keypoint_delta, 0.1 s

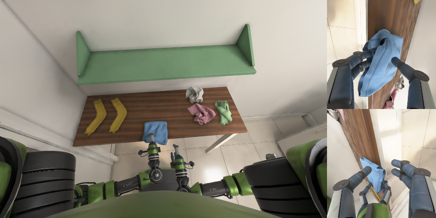R 66 777 178, -15 61 78, -3 78 -62, 44, tips 0 -31 145, 12 30 146, -12 30 147. L -76 788 254, -14 61 78, -5 -79 61, 44, tips 0 31 146, 12 -30 146, -12 -30 146. Base. Camera 1611, 0 85 52, 100 0 0

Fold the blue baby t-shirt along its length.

R500500500t500500501i500501500m500500500 L498490500500497504501504498t500500500i500500500
